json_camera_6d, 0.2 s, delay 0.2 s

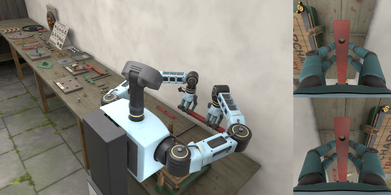R 380 154 1255, -2 85 53, -75 34 -57, 23, tips 18 -19 130, 19 20 131, -19 20 131, -19 -19 130. L 257 77 1369, -2 85 53, 75 -34 57, 24, tips 19 19 130, 19 -21 131, -19 -20 130, -19 20 130. Base. Camera 1797, 3 -85 -53
{"right": {"position": [0.380, 0.154, 1.255], "rotation": [0.664, 0.413, -0.623, -0.747, 0.339, -0.572], "gripper": 0.023, "thumb": [0.018, -0.019, 0.130], "index": [0.019, 0.020, 0.131], "middle": [-0.019, 0.020, 0.131], "ring": [-0.019, -0.019, 0.130]}, "left": {"position": [0.257, 0.077, 1.369], "rotation": [-0.662, -0.414, 0.625, 0.749, -0.339, 0.570], "gripper": 0.024, "thumb": [0.019, 0.019, 0.130], "index": [0.019, -0.021, 0.131], "middle": [-0.019, -0.020, 0.130], "ring": [-0.019, 0.020, 0.130]}, "base": [0.000, 0.000, 0.000]}

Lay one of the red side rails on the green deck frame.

{"right": {"position": [0.341, 0.175, 1.226], "rotation": [0.642, 0.425, -0.638, -0.766, 0.313, -0.562], "gripper": 0.009, "thumb": [0.018, -0.003, 0.124], "index": [0.019, -0.006, 0.119], "middle": [-0.019, -0.006, 0.119], "ring": [-0.019, 0.005, 0.120]}, "left": {"position": [0.222, 0.096, 1.344], "rotation": [-0.643, -0.423, 0.639, 0.766, -0.320, 0.558], "gripper": 0.009, "thumb": [0.019, 0.003, 0.124], "index": [0.019, 0.005, 0.120], "middle": [-0.019, 0.004, 0.120], "ring": [-0.019, -0.003, 0.121]}, "base": [0.000, 0.000, 0.000]}
